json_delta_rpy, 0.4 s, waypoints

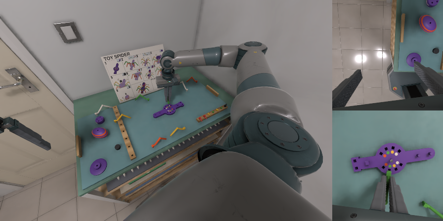R 534 -404 862, -1 0 -100, 43 90 0, 8. L 476 214 1033, 0 0 -100, 0 -100 0, 128. Base. Head -39 49. Camera 116 -50 1386, 51 -41 -76, -63 -78 0

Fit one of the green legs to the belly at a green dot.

{"right": {"position": {"x": 0.5, "y": 0.5, "z": -5.3}, "rotation": {"roll": 0.0, "pitch": -0.2, "yaw": 0.0}, "grip": 0.00}, "left": {"position": {"x": -0.2, "y": 0.0, "z": 0.2}}, "head": {"pan": 0.1, "tilt": 0.0}}
